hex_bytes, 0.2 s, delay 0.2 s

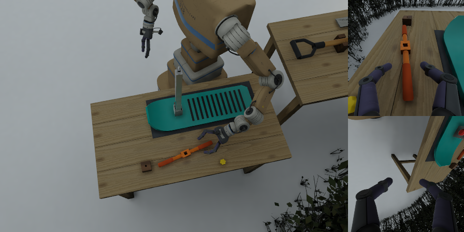R -174 1224 876, -19 83 -53, 33 -45 -83, 60, tips 0 -38 146, 0 38 147. L 148 1334 364, -79 52 -32, -38 -1 92, 64, tips 0 40 146, 0 -40 147. Base. Camera 1379, -1 93 37, 100 1 0

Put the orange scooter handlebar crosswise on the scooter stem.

80080080080080080086080080080080080080085380486F80F7F87F77DB8008008008008008008017FE803
